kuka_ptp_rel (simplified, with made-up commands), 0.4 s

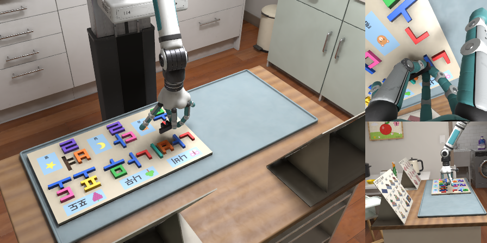R joints 6 48 100 1 32 -17, 593 -55 885, 0 1 -100, 99 17 0, 9, tips 0 -12 147, 105 -35 136, 7 10 148, -8 10 147, -107 -35 135. Torso joints 785. Base. Camera 1456 -470 1698, -68 35 -65, 45 89 1

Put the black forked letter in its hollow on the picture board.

PTP_REL {A1 12.40, A2 2.56, A3 -5.37, A4 0.27, A5 3.01, A6 19.75}
GRIP(0.0)
